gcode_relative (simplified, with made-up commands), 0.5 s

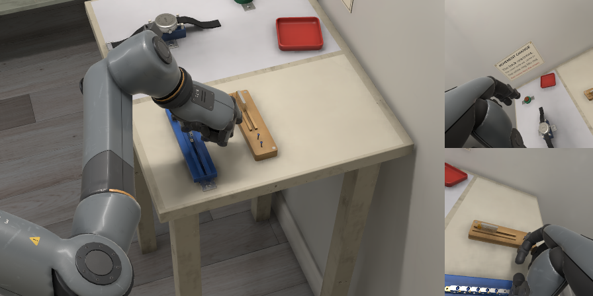R 590 -149 890, 2 20 -98, 80 -59 -10, 5, tips 17 31 107, 25 61 109, 6 44 75, -13 40 67. L 572 99 1174, 0 0 -100, -100 0 0, 96, tips 17 13 122, 29 -106 123, 6 -107 125, -18 -107 121. Base. Camera 164 -846 1798, 36 55 -76, 84 -55 0

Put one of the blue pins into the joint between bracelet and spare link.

T1 G91 G1 X62.6 Y-41.9 Z-2.9 A-6.0 B15.1 C0.3 S4.4
